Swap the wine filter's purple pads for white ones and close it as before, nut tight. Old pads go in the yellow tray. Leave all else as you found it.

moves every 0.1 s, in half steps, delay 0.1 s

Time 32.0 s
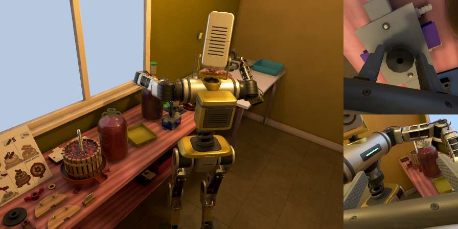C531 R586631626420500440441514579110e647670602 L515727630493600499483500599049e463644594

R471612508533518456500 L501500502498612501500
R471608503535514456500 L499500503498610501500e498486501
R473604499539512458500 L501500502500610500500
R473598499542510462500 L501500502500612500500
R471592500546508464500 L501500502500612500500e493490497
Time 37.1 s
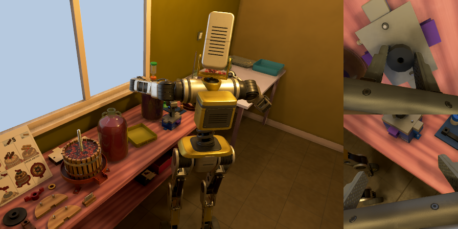C531 R574689635433573490485500599110e656675590 L516727630507600501522500402039e457652587

L499500498501532502500
L502500499501556502500
L502500499500582500500e507488510
L499500498498602501500
L500500500500610500500
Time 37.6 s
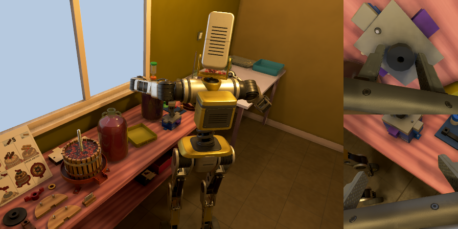C531 R574689635433573490485500599110e656675590 L516727630506600499483500401049e458651588

L501500497500612500500
L499500498500610500500e511486512
L497500499498610501500
L498500501498612501500
L498500501500612500500
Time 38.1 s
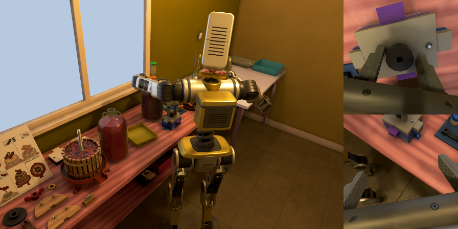C531 R574689635433573490485500599110e656675590 L515727630501600494403499474049e461648592

L497500499500612500500e507488507
L499500498500612500500
L500500500498612501500
L499500503498610501500e507486507
L498500504500610500500
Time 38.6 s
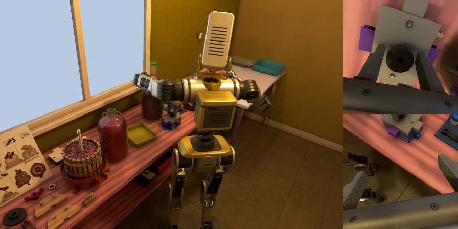C531 R574689635433573490485500599110e656675590 L515727630495600495429499570049e463645593

L498500501500612500500
L500500500500612500500
L501498502500612500500e499486503
L499500503498612501500
L501500502498610501500
